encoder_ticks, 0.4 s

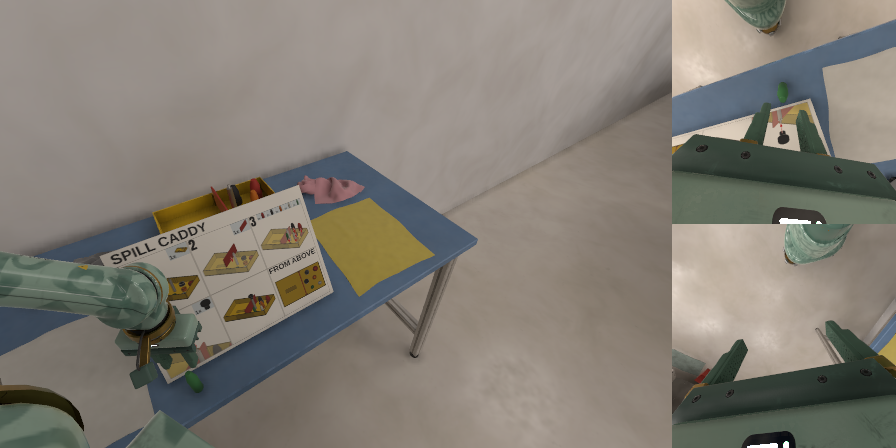R joints 84 74 -71 135 -127 123 -161, 306 -300 352, 0 0 -100, 0 100 0, 110. L joints 70 94 -114 130 74 -65 94, 208 411 118, 0 1 -100, -49 87 1, 37. Torso joints 488. Base. Head 26 41. Camera 102 37 683, 68 33 -66, 43 -90 0
2998,2894,1236,3588,608,3446,212,110,2841,3112,746,3522,2891,1308,3118,37,488,0,0,2048,2341,2517

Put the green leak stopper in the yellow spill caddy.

2998,2894,1236,3588,608,3446,211,110,2834,3103,741,3513,2877,1322,3121,37,488,0,0,2048,2340,2517
